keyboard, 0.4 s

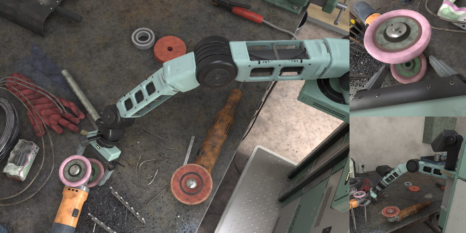R -266 1075 324, -48 70 -52, -73 0 69, 110. Camera 1096, 1 90 43, 100 -1 0

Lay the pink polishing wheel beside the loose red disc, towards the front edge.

> a4 f3 s5 x25
